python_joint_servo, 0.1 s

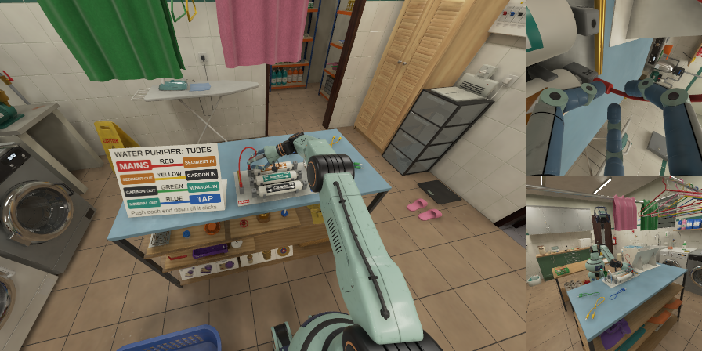R joints 8 68 43 65 75 -95, 709 119 97, 16 86 -49, 39 40 83, 27, tips 0 -21 146, 19 12 146, -18 10 146. Torso joints 293. Base. Head -12 46. Camera 50 194 686, 68 -14 -72, -20 -98 0
arm.servo_j([0.139, 1.178, 0.757, 1.141, 1.310, -1.664])
arm.gripper.move(0.027)
arm.move_thumb(0.000, -0.021, 0.146)
arm.move_index(0.019, 0.012, 0.146)
arm.move_middle(-0.018, 0.010, 0.146)
torso.move(0.293)
base.move(0.000, 0.000, 0.000)
head.move(-0.201, 0.800)

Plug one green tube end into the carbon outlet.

arm.servo_j([0.139, 1.178, 0.758, 1.141, 1.310, -1.664])
arm.move_index(0.019, 0.011, 0.146)
arm.move_middle(-0.018, 0.011, 0.146)
